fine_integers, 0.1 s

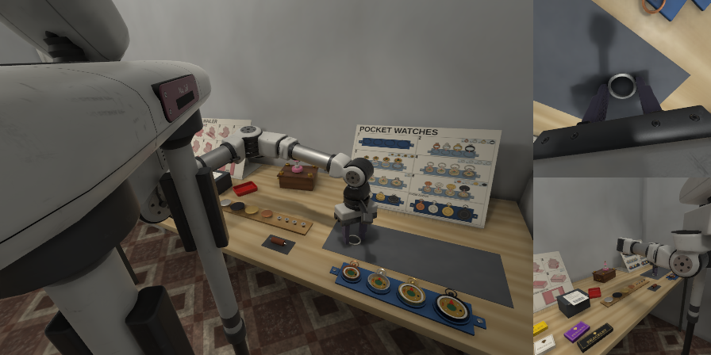R 284 -537 17, 0 0 -100, -18 98 0, 43. Base. Camera -292 -298 548, 89 1 -45, -5 -99 -11
28373,-53698,1734,2887,-31281,-27,4262,0,0,0

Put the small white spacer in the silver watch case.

27990,-53707,3855,2883,-31277,-5,4019,-13,-14,-2
